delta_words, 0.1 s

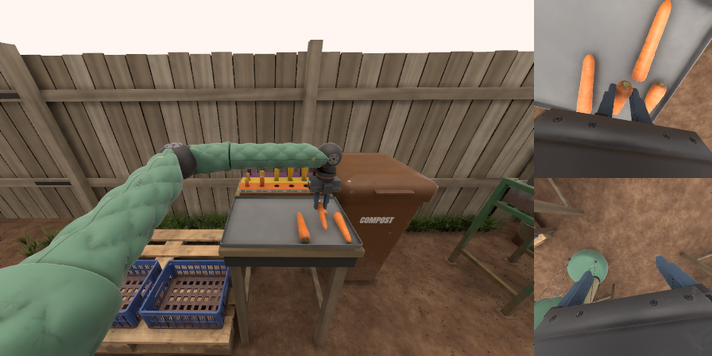R 665 205 140, 0 100 0, 98 0 -21, 110. L 210 426 577, -3 100 -6, 100 3 4, 25. Base. Head 12 27. Camera 500, 0 46 89, 100 1 0

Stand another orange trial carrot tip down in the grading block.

R right 0 L left 23 up 22 away 28 tipaway 9 ccw 1 tipleft 2 close 4 B500500500
